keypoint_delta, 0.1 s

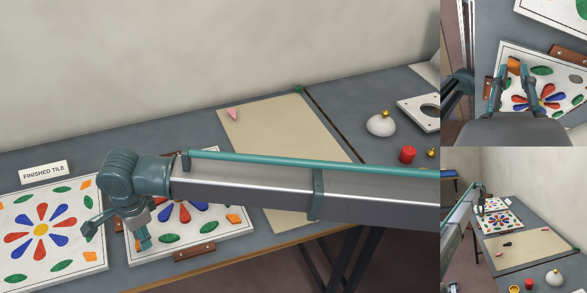R -207 735 455, 0 100 0, -60 0 80, 24. Base. Camera 780, -3 70 71, 100 4 0

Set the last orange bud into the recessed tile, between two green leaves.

R500509500494500508506500492
